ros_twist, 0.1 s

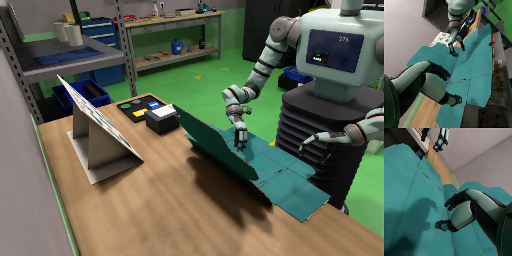R 487 -63 841, 32 22 -92, 40 85 34, 40, tips 13 13 105, 18 66 106, 3 66 106. L 388 155 876, 35 -20 -91, -60 70 -38, 51, tips 13 -8 105, 18 -71 105, 4 -72 106. Base. Camera 1024 427 1355, -48 -71 -52, -81 58 -4

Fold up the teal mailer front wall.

right_twist: {linear: {x: 0.122, y: 0.039, z: 0.002}, angular: {x: -0.51, y: 0.68, z: 0.65}}
right_gripper: {position: 0.046}
right_thumb: {thumb_x: 0.000, thumb_y: 0.000, thumb_z: 0.000}
right_index: {index_x: 0.000, index_y: 0.000, index_z: 0.000}
right_middle: {middle_x: 0.000, middle_y: 0.000, middle_z: 0.000}
left_twist: {linear: {x: -0.097, y: -0.182, z: -0.043}, angular: {x: -0.48, y: -0.21, z: -0.37}}
left_gripper: {position: 0.049}
left_thumb: {thumb_x: 0.000, thumb_y: 0.022, thumb_z: 0.001}
left_index: {index_x: 0.000, index_y: -0.014, index_z: 0.000}
left_middle: {middle_x: -0.010, middle_y: -0.012, middle_z: 0.000}
cmd_vel: {linear: {x: 0.000, y: 0.000}, angular: {z: 0.00}}
